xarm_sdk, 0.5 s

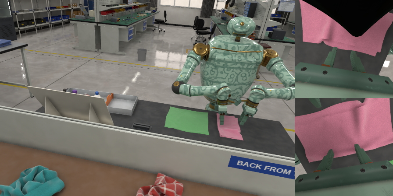R 408 -84 831, 3 17 -98, 98 -18 0, 60. L 429 31 851, -3 -17 -99, -99 17 0, 39. Base. Camera 1579 -525 1531, -89 -4 -45, -7 99 7
right.set_servo_cartesian([408.4, -84.4, 831.4, 179.9, -10.1, 79.8])
right.set_gripper_position(467)
left.set_servo_cartesian([428.9, 30.7, 851.2, 179.7, -9.9, -99.7])
left.set_gripper_position(302)
base.move(0.0, 0.0, 0.0)

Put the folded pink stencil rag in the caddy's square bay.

right.set_servo_cartesian([404.2, -91.6, 812.6, 180.0, -9.9, 79.8])
right.set_gripper_position(306)
left.set_servo_cartesian([429.4, 28.0, 815.5, 179.8, -10.0, -99.7])
base.move(0.0, 0.1, 0.0)
